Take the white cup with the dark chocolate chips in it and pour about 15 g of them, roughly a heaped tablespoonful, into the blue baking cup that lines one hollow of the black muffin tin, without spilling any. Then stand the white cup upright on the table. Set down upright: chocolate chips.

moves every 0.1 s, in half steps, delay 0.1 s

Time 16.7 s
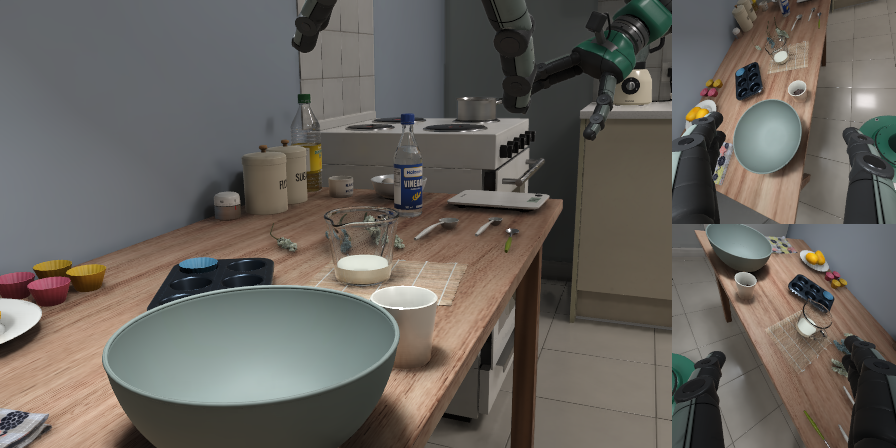C514 R580519492427564478447466577126t500425646i512574647m488574647e668432477 L513499362491568573591535478126t500575645i512426647m488426647e572432282

hold
R495502493
R485506482
R473510468498500500500
R463516457494500501500
R454524446490498501500
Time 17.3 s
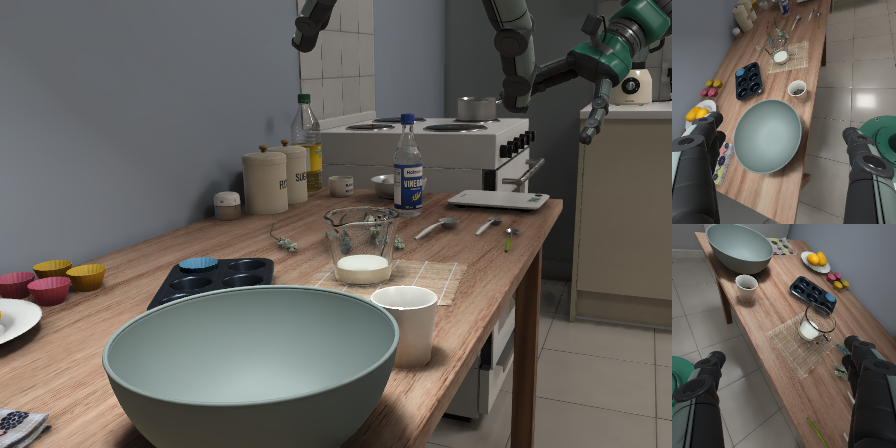C514 R577520488427564477447466578126t500425646i512574647m488574647e667433477 L513499362491568573591535478126t500575645i512426647m488426647e572432282

R444532437488498502500
R439538430484498502500
R437542426482498503500
R436546424480496503500t500501500i500499500m500499500
R436548424478496503500i500499500m500499500
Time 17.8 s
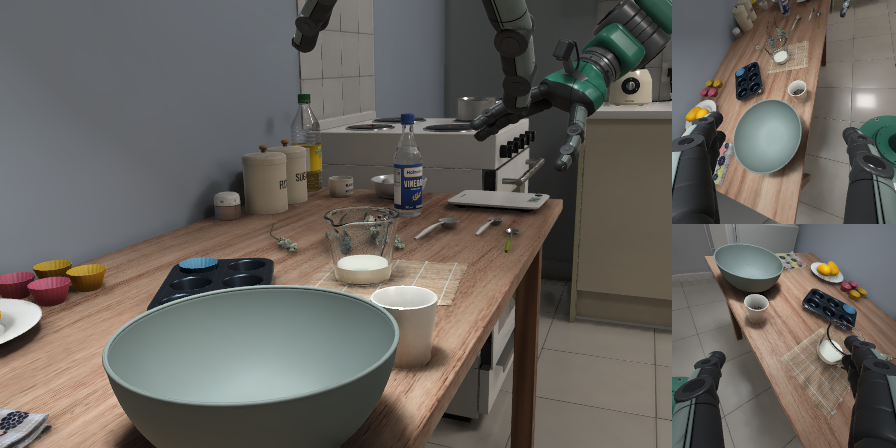C514 R561529470426559467445476580126t500425646i512574647m488574647e658442481 L513499362491568573591535478126t500575645i512426647m488426647e572432282

R439552430478498503500
R439552430478498503500t500507503i500495502m500495502
R439558430478498503500t500502500i500498500m500498500
R441560430478498503500t500503501i500497501m500497501
R444562433482498503500t500508502i500494502m500494502
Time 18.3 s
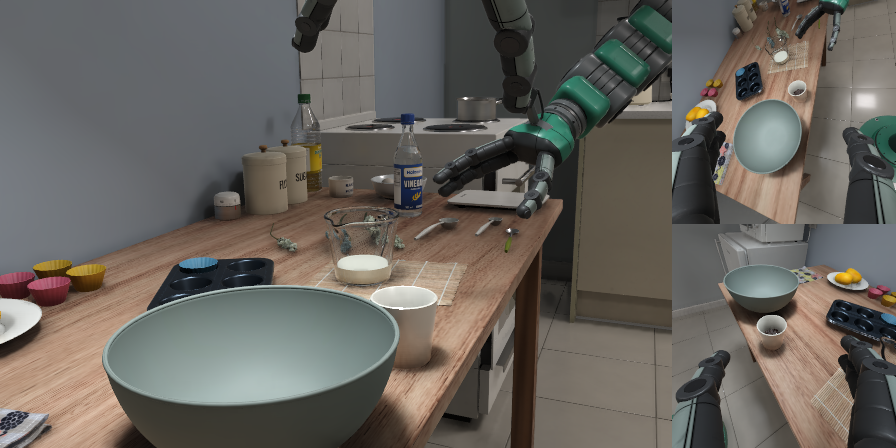C514 R547541453426550456444490582123t500430647i512570648m488570648e645464492 L513499362491568573591535478126t500575645i512426647m488426647e572432282

R445564439484498502500t500502499i500498499m500498499e441598513
R451560444488498502500e440584505
R459556457492500501500t500499498i500500498m500500498e447570498
R469548470496500501500t500502499i500498499m500498499e459554496
R479542479t500503499i500496499m500496499e469540494
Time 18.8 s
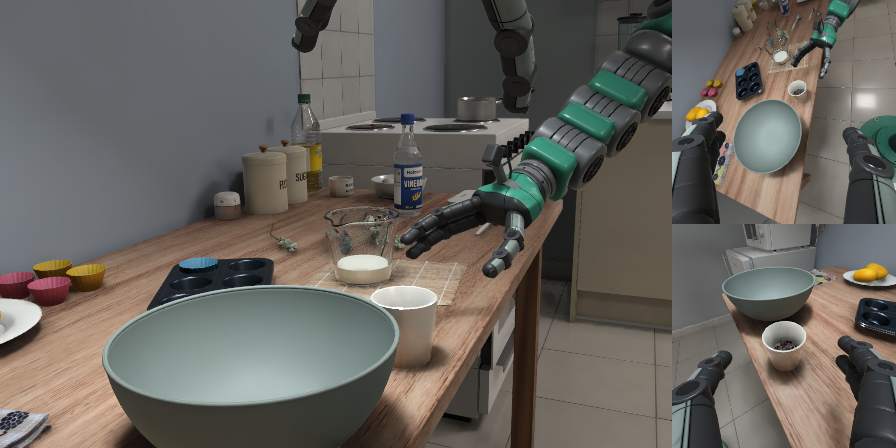C514 R533558437426542448442500582116t500433646i512566647m488566647e630487495 L513499362491568573591535478126t500575645i512426647m488426647e572432282

R486524488t500504500i500496500m500496500e481524497
R495510495i500499500m500499500e493510497
Rt500507501i500494501m500494501e500502500
Rt500500499i500498500m500498500
Rt500502500i500497500m500497500
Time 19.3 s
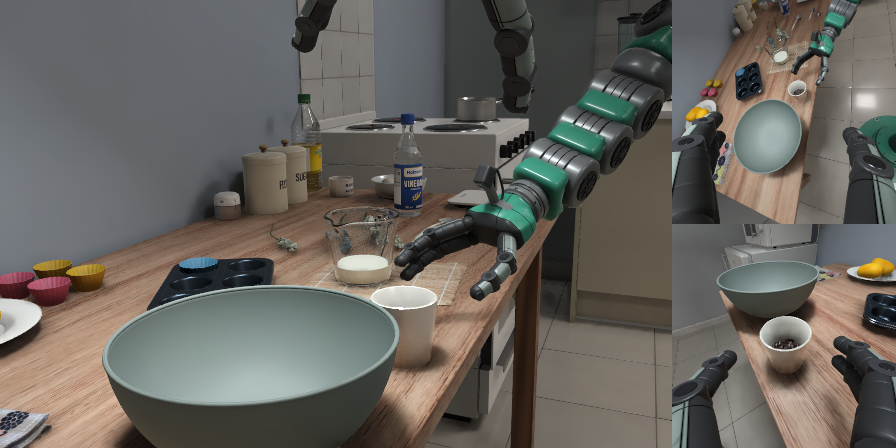C514 R530563435426542448442500582104t500440646i512560647m488560647e625493494 L513499362491568573591535478126t500575645i512426647m488426647e572432282

R496506499t500498500i500501500m500501500
R489514494t500499500i500501500m500501500
R482520488t500499500i500499500m500499500e475516494
R478526485t500506500i500495500m500495500e466516491
R473530480t500503500i500498500m500498500e460520486
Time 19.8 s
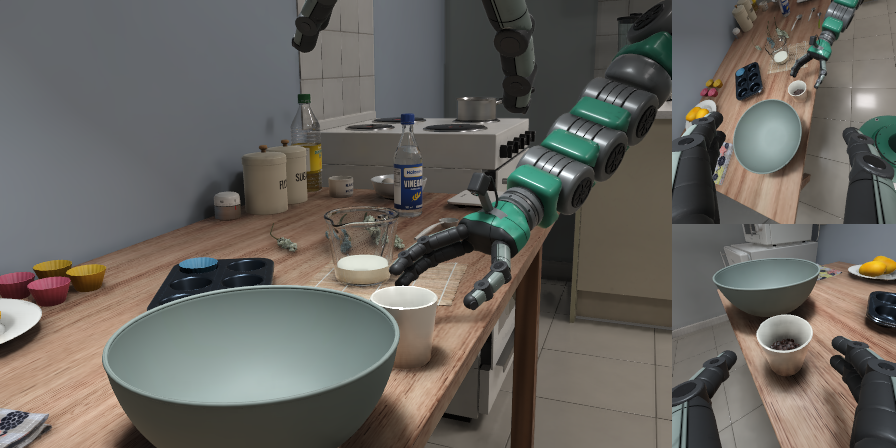C514 R528566433426542448442500582104t500438646i512559647m488559647e623495493 L513499362491568573591535478126t500575645i512426647m488426647e572432282

R468530476e457524482
R466528477t500506501i500496501m500496501e457520480
R467524481t500501500i500498500m500498500e459516480
R474520486t500502499i500496499m500496499e465512483
R482516486t500502499i500497499m500497499e476508487
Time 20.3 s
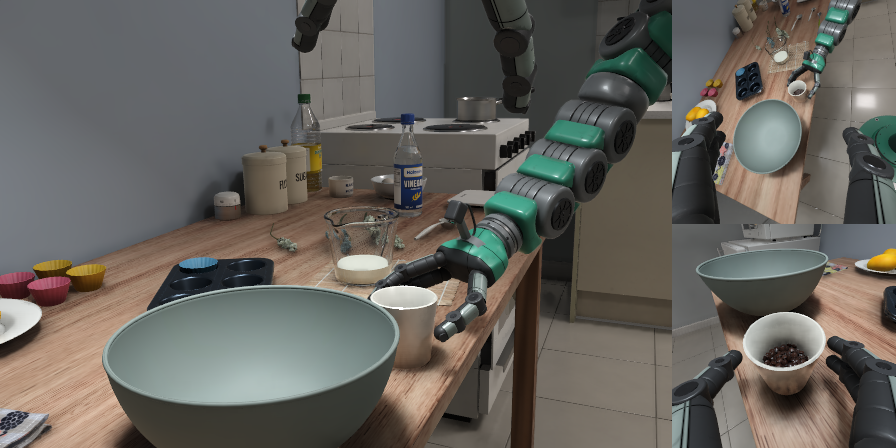C514 R520573428426542447442500581094t500444646i512555647m488555647e611499489 L513499362491568573591535478126t500575645i512426647m488426647e572432282

R491510491i500496500m500496500e487506492
R495504497t500503500i500498500m500498500e495504497
Ri500496500m500496500e502502500
Rt500508500i500492500m500492500
Rt500503500i500495500m500495500
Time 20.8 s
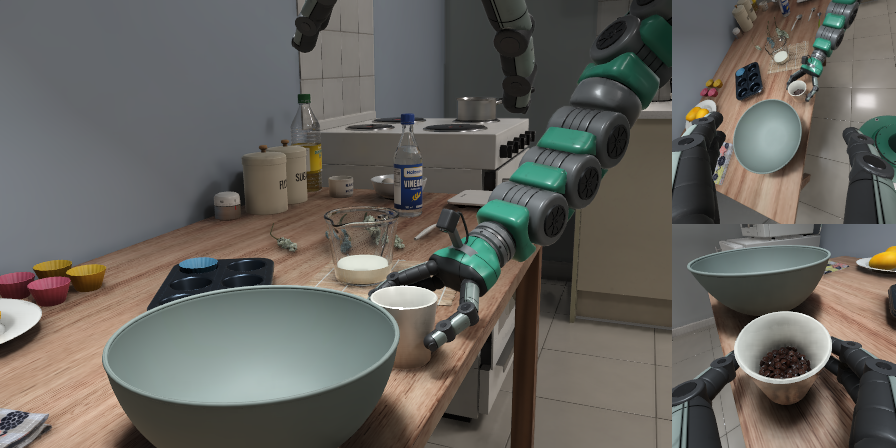C514 R518575426426542448442500582085t500447645i512550647m488550647e607500487 L513499362491568573591535478126t500575645i512426647m488426647e572432282

Rt500503500i500495500m500495500
Rt500501500i500495500m500495500
Rt500502500i500495500m500495500
Rt500504500i500495500m500495500
Rt500504500i500495500m500495500
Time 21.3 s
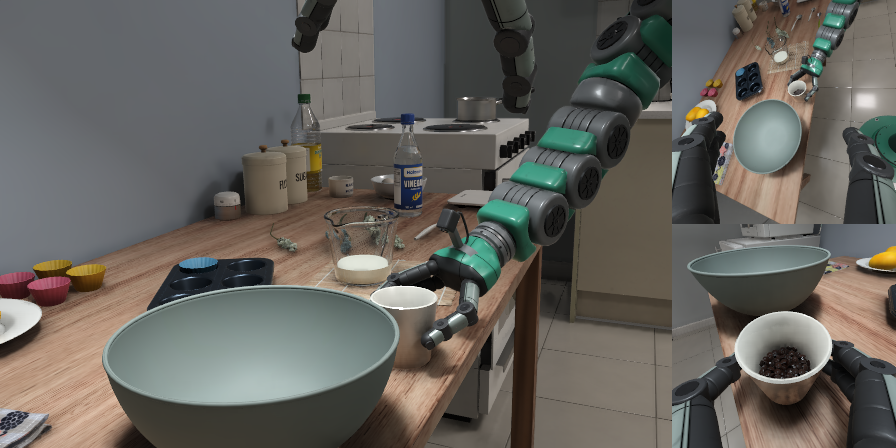C514 R518575426426542448442500582073t500452645i512542647m488542647e607500487 L513499362491568573591535478126t500575645i512426647m488426647e572432282

Rt500504500i500495500m500495500
Rt500505500i500495500m500495500
Rt500501500i500500499m500495500
Rt500504500i500497500m500497500
Rt500512499i500492499m500493499
Rt500519497i500486498m500488498
Rt500519497i500486498m500486498
Rt500519497i500485498m500485497
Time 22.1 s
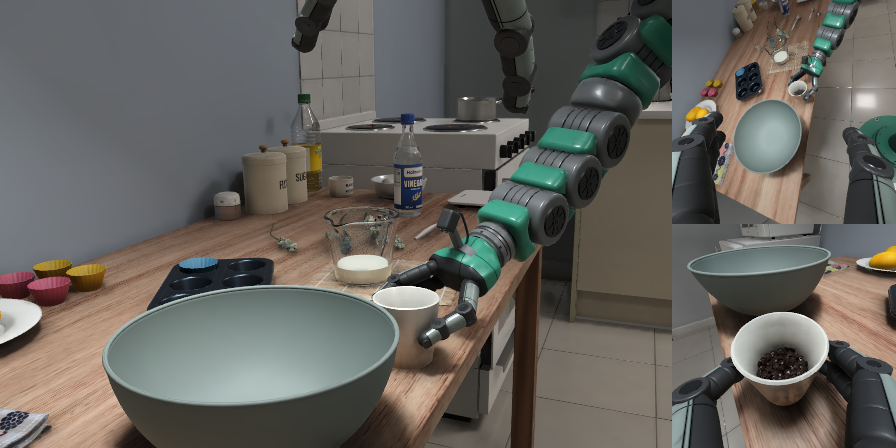C514 R518575426426542448442500582063t500457645i512538646m488537647e607500487 L513499362491568573591535478126t500575645i512426647m488426647e572432282

Rm500484497
hold
Ri500485498
R500492500e496488501
R498478502e490470497
R493462509e485450496
R485452520
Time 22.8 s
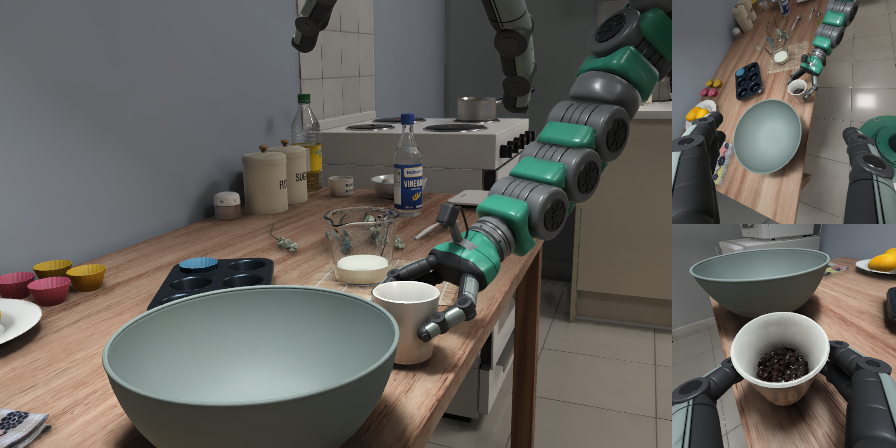C514 R517572427426542448442500582062t500458645i512537646m488537646e606498487 L513499362491568573591535478126t500575645i512426647m488426647e572432282

R471448535506502499500
R459450550516504496500
R449456564523504493500
R444466571529506492500
R442476571533508489500
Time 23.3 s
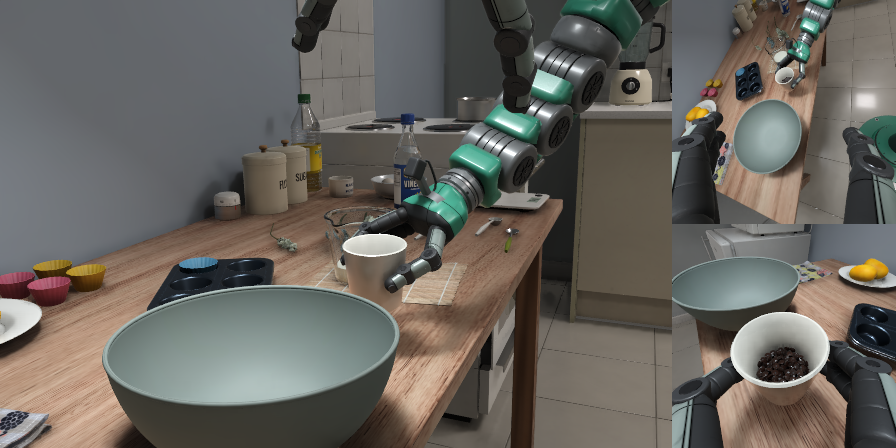C514 R508560439427551454443493582062t500458645i512537646m488537646e598477482 L513499362491568573591535478126t500575645i512426647m488426647e572432282

R442480571533508489500
R442484571533508491500
R443488569533508491500
R442490571535508491500
R441494569535508489500
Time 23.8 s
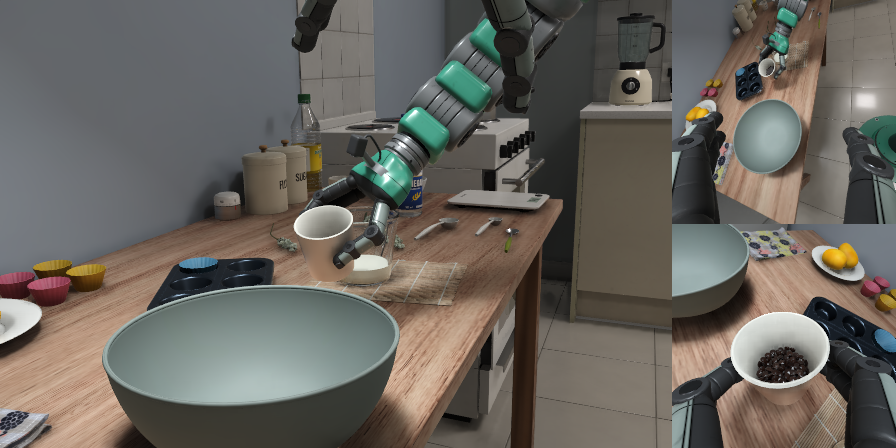C514 R493557457431568475446474580062t500457645i512537646m488536646e583462468 L513499362491568573591535478126t500575645i512426647m488426647e572432282

R440494571533508491500
R440496571533508491500e446510459
R436496576535508491500e449520471
R436500576535508491500e451532481
R437502578533508491500e455544494
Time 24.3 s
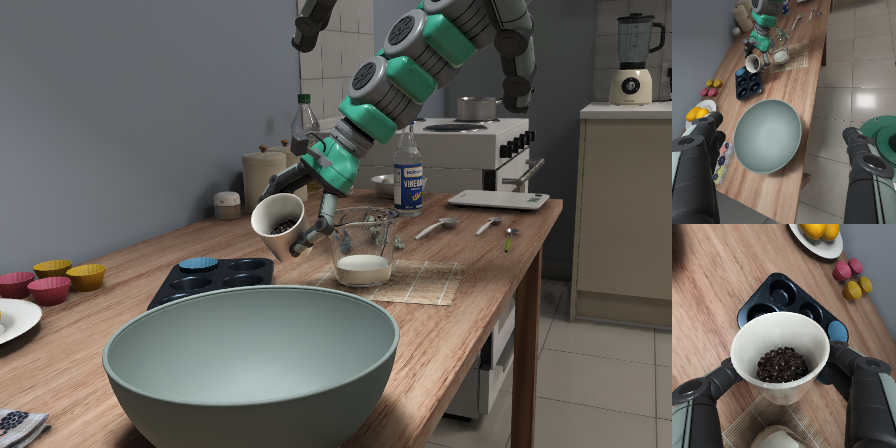C514 R478556476438578501447457573062t500457645i512537646m488536646e568462455 L513499362491568573591535478126t500575645i512426647m488426647e572432282

R435500578531506493500e459554508
R435504578531506493500
R434506576529506494500
R436508576527506494500e455574535
R439506578526506496500e447570528
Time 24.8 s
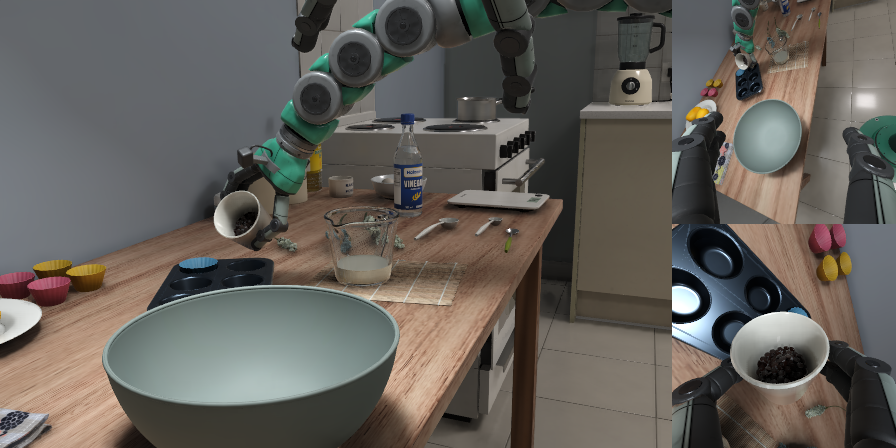C514 R461558495445580525446443562062t500457645i512537646m488536646e557477458 L513499361491568573591535478126t500575645i512426647m488426647e572432282

R446510574523506495500e448572518
R453512565520504495500e454578515 L500500500
R463510554516504498500e463576511
R474508542e475568508
R484506527506502499500e484552504 L500500500
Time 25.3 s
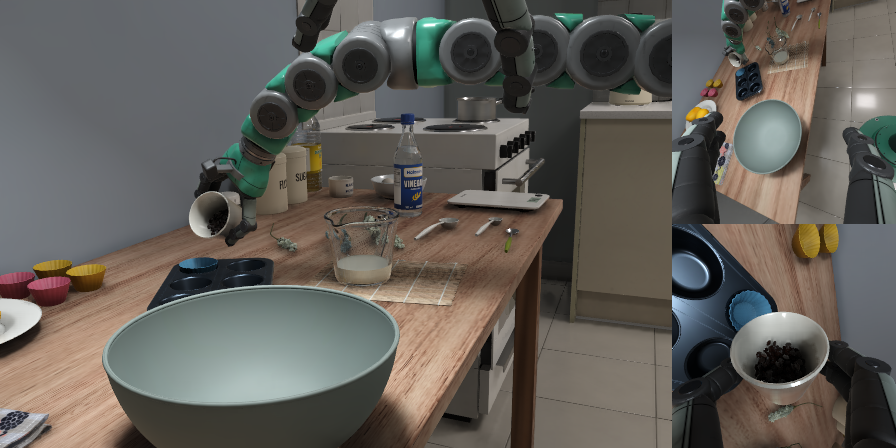C514 R449560511450577539445437555062t500457645i512537646m488536646e545497464 L513499362491568573591535478126t500575645i512426647m488426647e572432282

hold
hold
R500498502502500502500 L500500500
R500498502
hold
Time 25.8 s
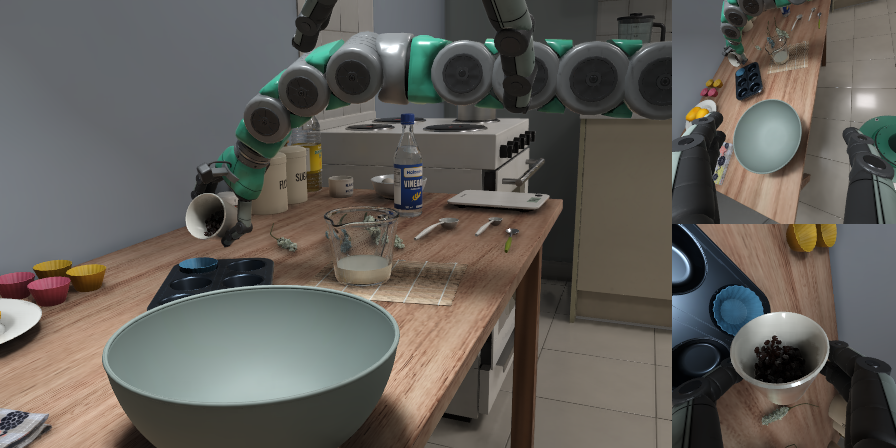C514 R448561513450576540446436554062t500457645i512537646m488536646e543503465 L513499362491568573591535478126t500575645i512426647m488426647e572432282

hold
hold
hold
hold
hold
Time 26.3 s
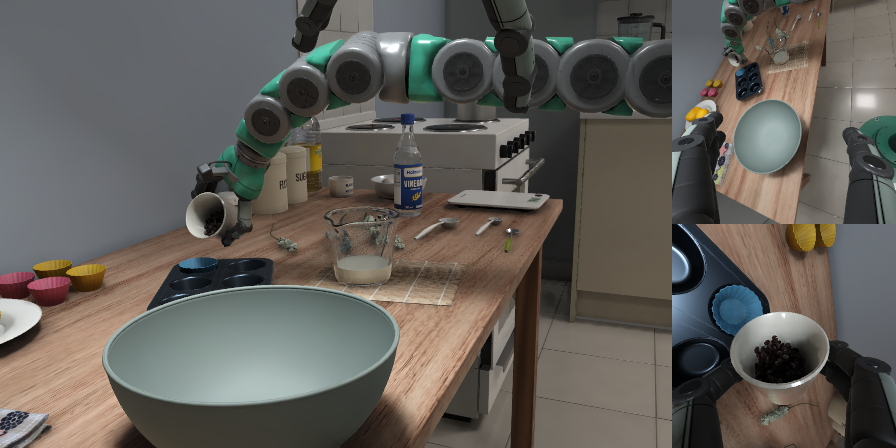C514 R448561513449576540446435554062t500457645i512537646m488536646e543503465 L513499362491568573591535478126t500575645i512426647m488426647e572432282

hold
hold
hold
R494504501509490495500
R488510504517480491500
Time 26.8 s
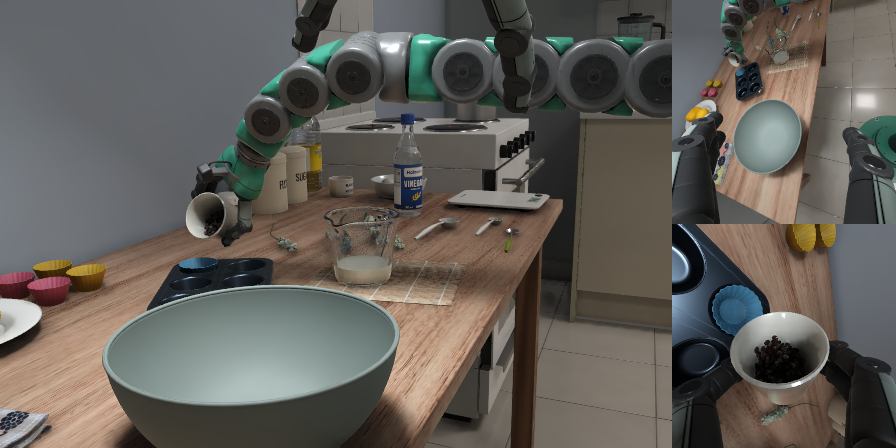C514 R448561513449576540446435554062t500457645i512537646m488536646e543503465 L513499362491568573591535478126t500575645i512426647m488426647e572432282

R484514502521476493500
R488514502521478493500
R490512499521480493500
R490506501520480495500
R490502499518482497500
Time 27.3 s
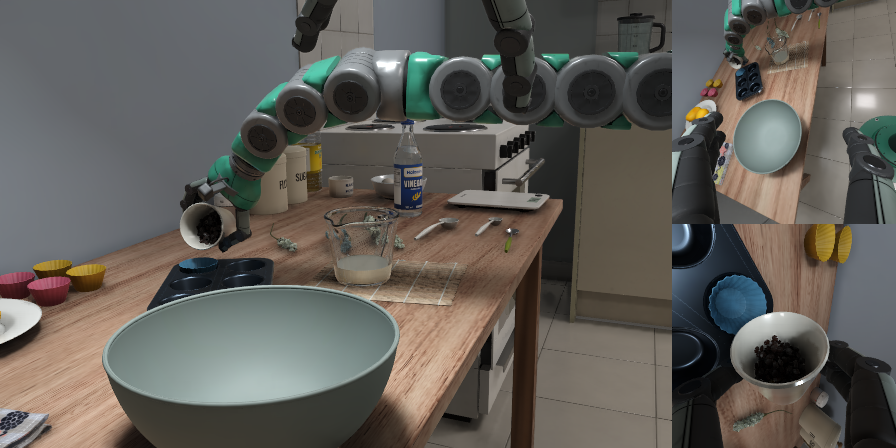C514 R444564514446572544433432529062t500457645i512537646m488536646e542508464 L513499362491568573591535478126t500575645i512426647m488426647e572432282

R492500501518484497500
R494500499516486498500
R496498501516488498500
R495492497514490498500
R495492495514490500500
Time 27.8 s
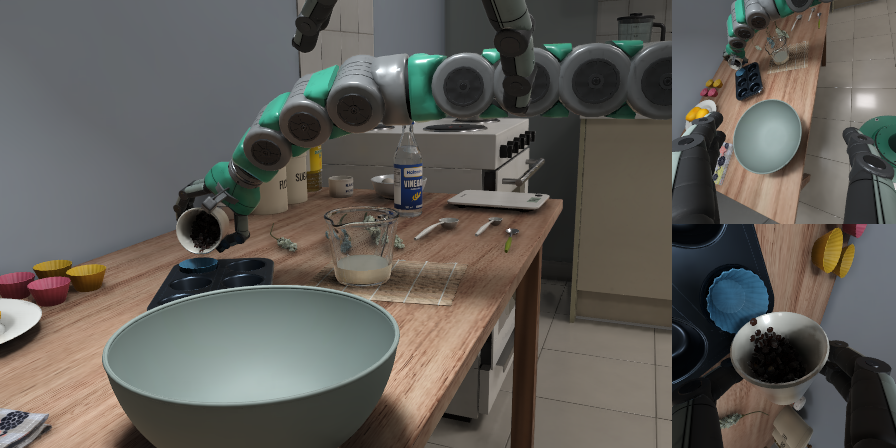C514 R442564514442566547428431509062t500457645i512537646m488536646e542507463 L513499362491568573591535478126t500575645i512426647m488426647e572432282

R497496496512492500500
R499498496512492498500
R497496496
R500500498
hold
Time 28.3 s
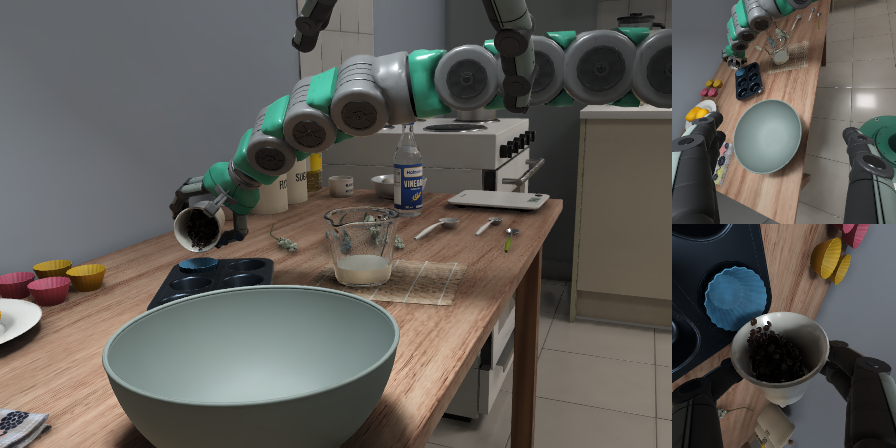C514 R441563513439563549428431499062t500457645i512537646m488536646e543505461 L513499362491568573591535478126t500575645i512426647m488426647e572432282

hold
hold
hold
hold
hold
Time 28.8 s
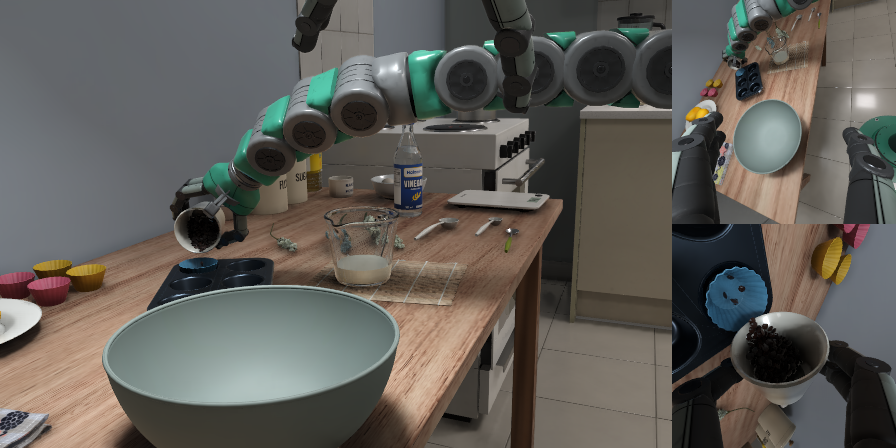C514 R441563513439563549428431499062t500457645i512537646m488536646e543505461 L513499362491568573591535478126t500575645i512426647m488426647e572432282

hold
hold
hold
hold
R499500482504498501500
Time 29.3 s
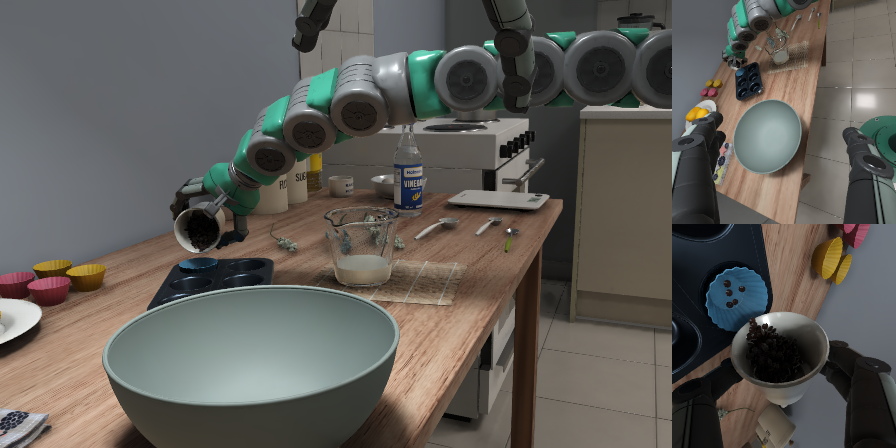C514 R441563513439563549428431499062t500457645i512537646m488536646e543505461 L513499362491568573591535478126t500575645i512426647m488426647e572432282

R500500470506496501500
R500500488
R499494522
R499496524502500500500
R499496504504498499500
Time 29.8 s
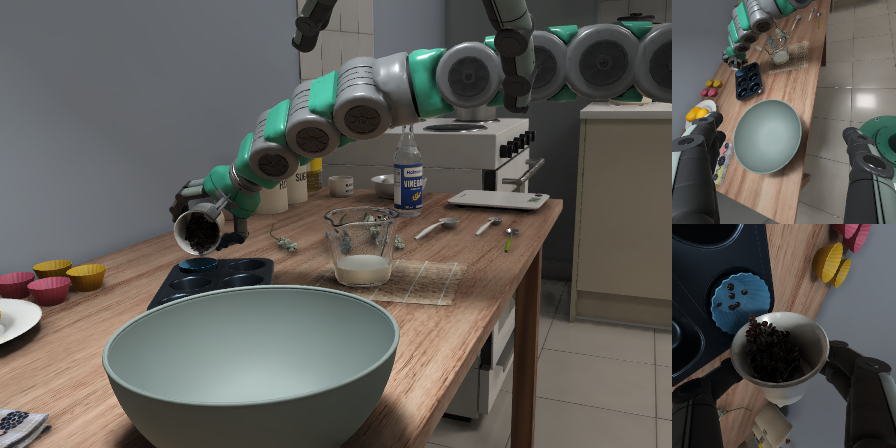C514 R441563512438561550428431496062t500457645i512537646m488536646e543504460 L513499362491568573591535478126t500575645i512426647m488426647e572432282

R499498480504498499500
R500498472504498499500
R499496490
R499498520
R502500526
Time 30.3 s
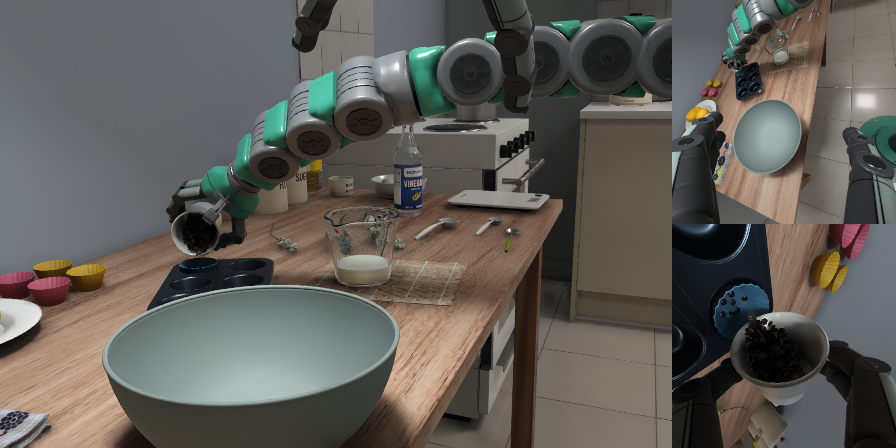C514 R441563510438560550428431493062t500457645i512537646m488536646e543503457 L513499362491568573591535478126t500575645i512426647m488426647e572432282

hold
hold
hold
hold
hold
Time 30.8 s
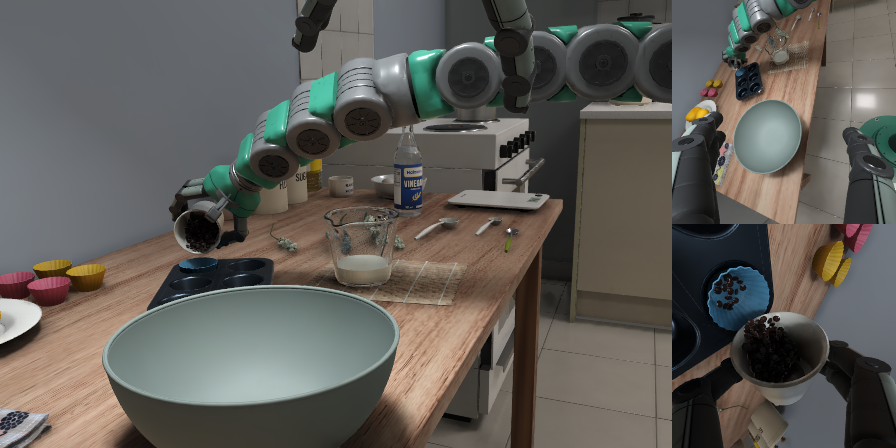C514 R441563512438560550428431493062t500457645i512537646m488536646e543504460 L513499362491568573591535478126t500575645i512426647m488426647e572432282

hold
hold
hold
hold
hold
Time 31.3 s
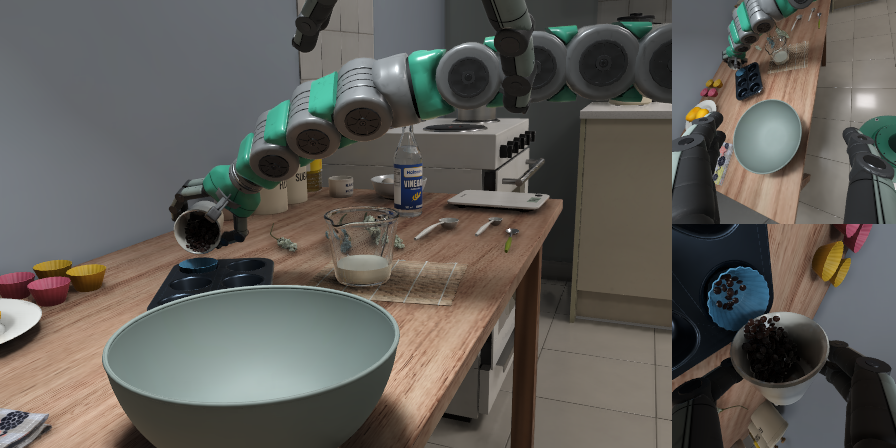C514 R441563512438560550428431493062t500457645i512537646m488536646e543504460 L513499362491568573591535478126t500575645i512426647m488426647e572432282

R500498484
R500498472502498502500
R498498488
R501500520
R504502526
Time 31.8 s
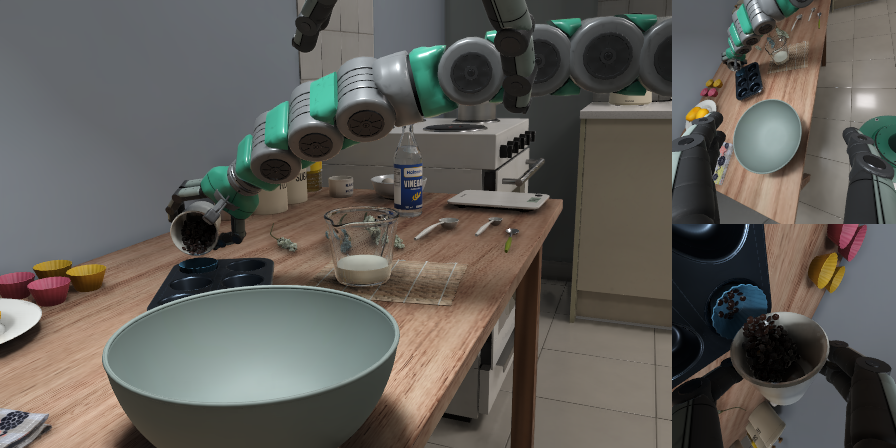C514 R441563510437559550428431492062t500457645i512537646m488536646e543503457 L513499362491568573591535478126t500575645i512426647m488426647e572432282

R501498506
R499498482
R500498474502500500500
R501498492
R501500520
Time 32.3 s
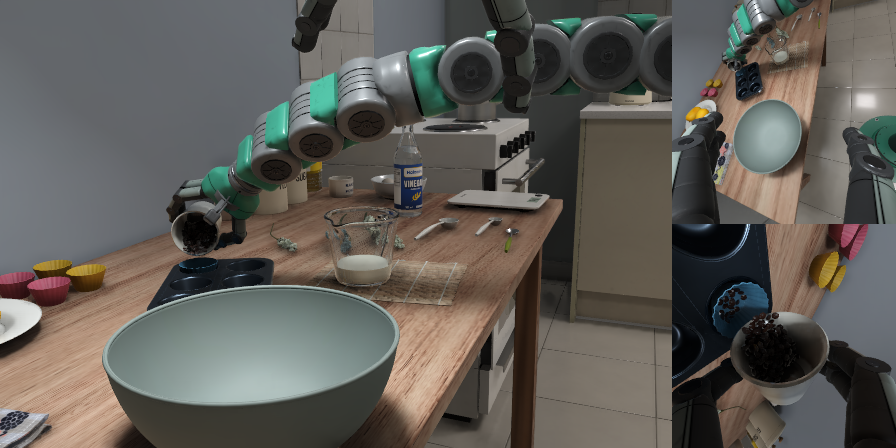C514 R441563509437559551428431491062t500457645i512537646m488536646e543503457 L513499362491568573591535478126t500575645i512426647m488426647e572432282

R501500524
R499500508
hold
R500498500
R500498500
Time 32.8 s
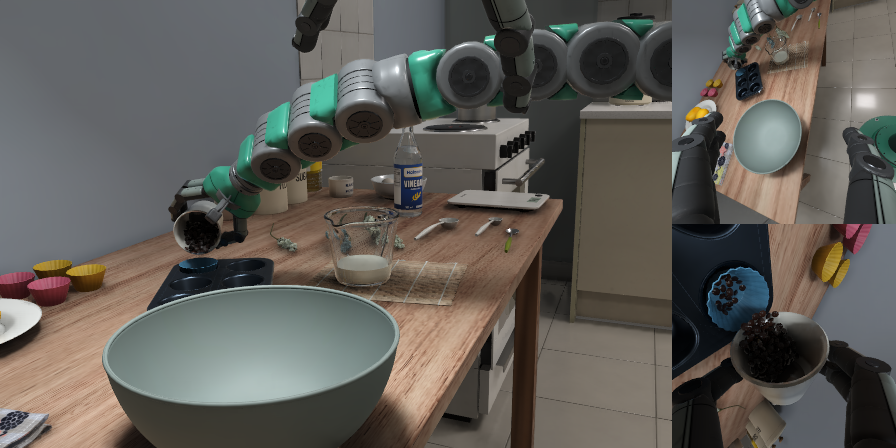C514 R441563512437559551428431491062t500457645i512537646m488536646e543504459 L513499362491568573591535478126t500575645i512426647m488426647e572432282

hold
hold
R500498484
R500498472502498500500
R500498488
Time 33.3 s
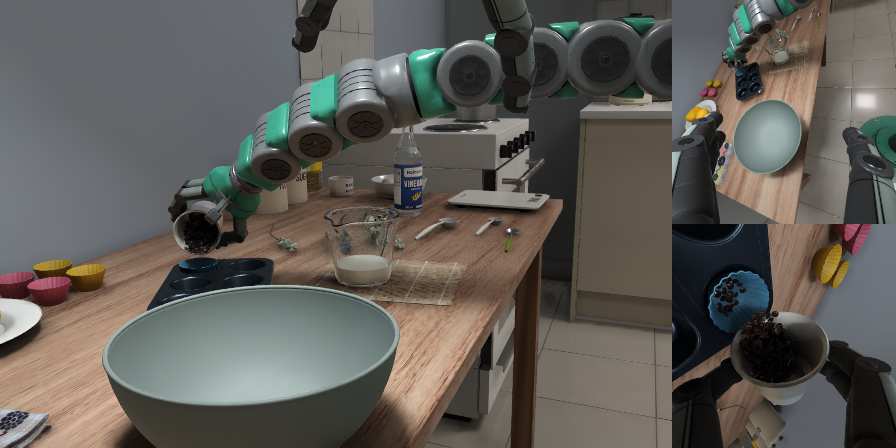C514 R441563510437559551428431491062t500457645i512537646m488536646e543504459 L513499362491568573591535478126t500575645i512426647m488426647e572432282

R501500520
R502500526
R501500506
R499498482502500500500
R500498472
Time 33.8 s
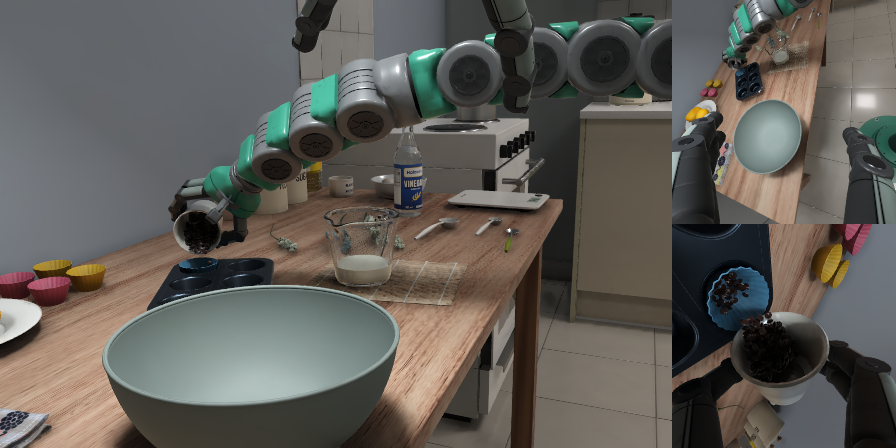C514 R441563512437559551428431490062t500457645i512537646m488536646e543504459 L513499362491568573591535478126t500575645i512426647m488426647e572432282

R501498492
R501500520
R501500524500500500500
R499500508
hold
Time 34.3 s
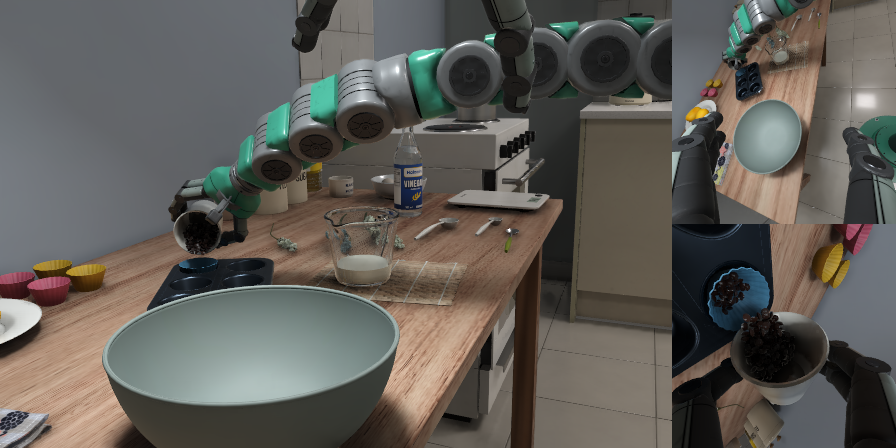C514 R441563512437558551428431490062t500457645i512537646m488536646e543504459 L513499362491568573591535478126t500575645i512426647m488426647e572432282

hold
hold
hold
hold
hold
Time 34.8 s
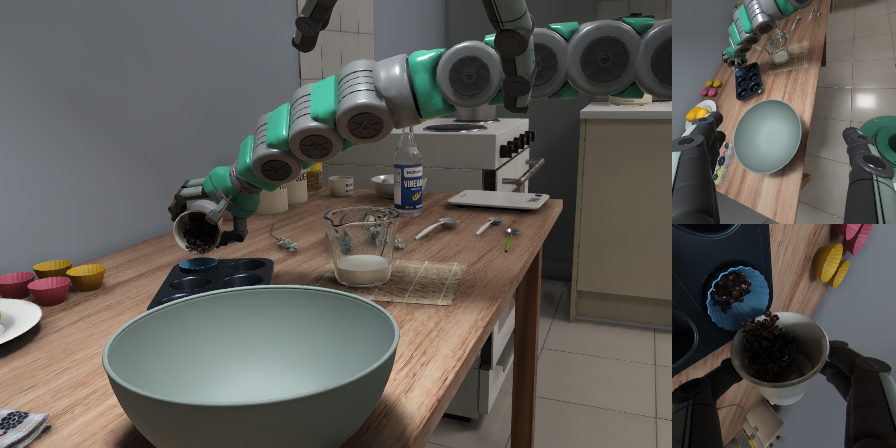C514 R441563512437558551428431489062t500457645i512537646m488536646e543504459 L513499362491568573591535478126t500575645i512426647m488426647e572432282

hold
hold
hold
hold
hold
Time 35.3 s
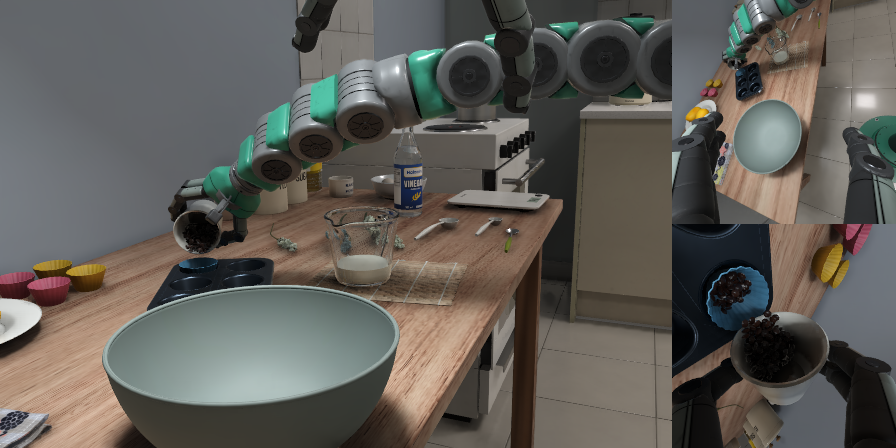C514 R441563512437558551428431489062t500457645i512537646m488536646e543504459 L513499362491568573591535478126t500575645i512426647m488426647e572432282

hold
R500500502496502501500
R503500504490506499500
R503500506486508500500
R503500506486508500500
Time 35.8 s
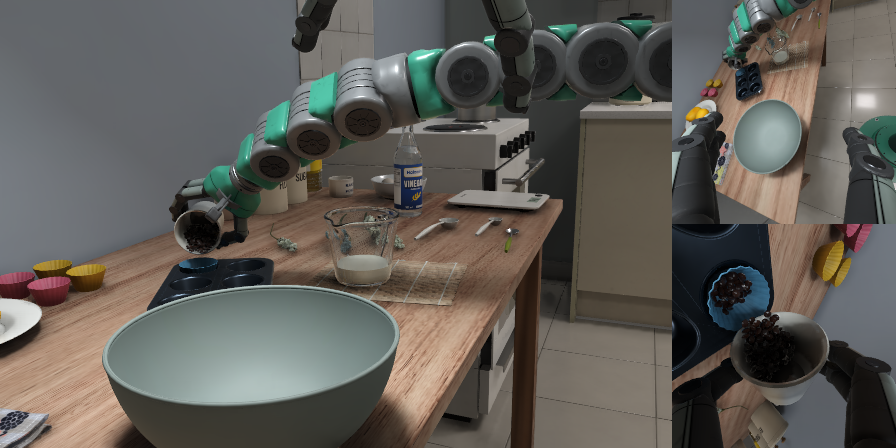C514 R441563512438561550428431495062t500457645i512537646m488536646e543504459 L513499362491568573591535478126t500575645i512426647m488426647e572432282

R503502506486510502500
R505506505484512500500
R505506503484512500500
R505502503484512502500
R507502503482514503500
